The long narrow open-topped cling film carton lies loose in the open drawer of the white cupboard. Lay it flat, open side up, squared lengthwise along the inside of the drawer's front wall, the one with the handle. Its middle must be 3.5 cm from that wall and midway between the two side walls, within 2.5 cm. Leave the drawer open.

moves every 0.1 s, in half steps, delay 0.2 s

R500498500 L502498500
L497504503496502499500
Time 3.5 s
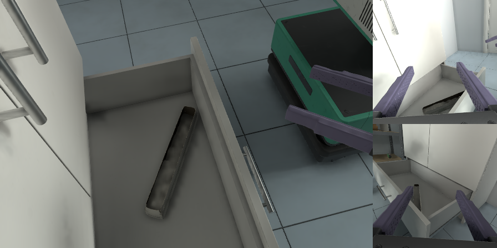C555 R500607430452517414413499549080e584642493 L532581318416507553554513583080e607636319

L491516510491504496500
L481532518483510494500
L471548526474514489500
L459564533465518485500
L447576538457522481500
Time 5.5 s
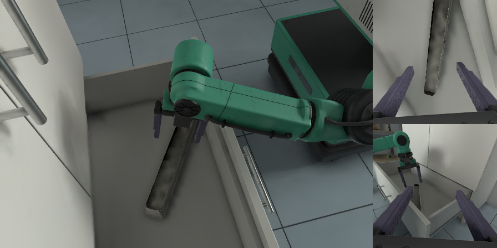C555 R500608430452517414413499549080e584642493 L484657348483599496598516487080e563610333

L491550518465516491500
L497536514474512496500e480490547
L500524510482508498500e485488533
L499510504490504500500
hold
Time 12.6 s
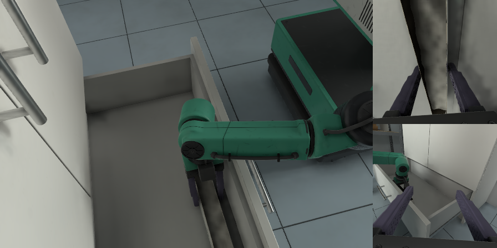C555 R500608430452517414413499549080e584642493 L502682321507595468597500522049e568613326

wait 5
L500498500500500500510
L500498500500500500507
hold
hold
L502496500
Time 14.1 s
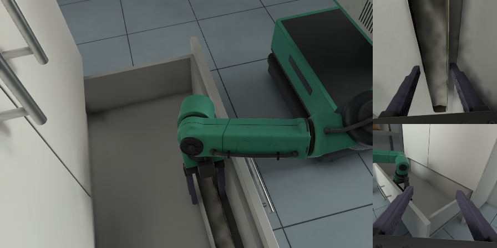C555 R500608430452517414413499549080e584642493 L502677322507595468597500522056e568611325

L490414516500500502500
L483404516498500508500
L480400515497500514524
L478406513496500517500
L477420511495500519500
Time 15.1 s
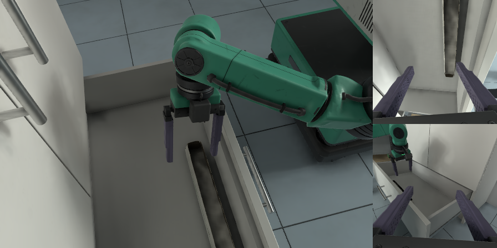C555 R500607430452517414413499549080e584642493 L494640327490593464596519522080e566597323

hold
hold
hold
hold
hold
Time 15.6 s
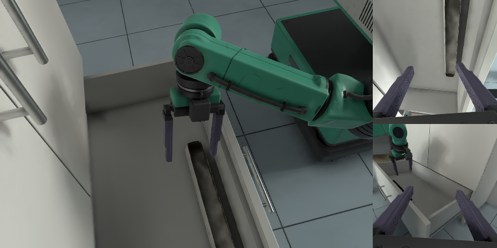C555 R500608430452517414413499549080e584642493 L494639327490593464596519522080e566596322

hold
hold
hold
hold
hold
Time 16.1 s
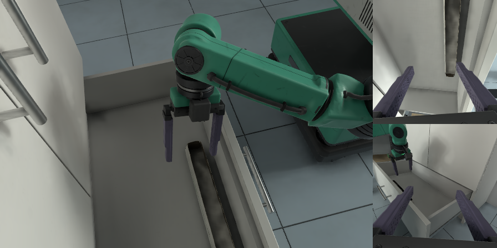C555 R500608430452517414413499549080e584642493 L494639327490593464596519522080e566596322

done
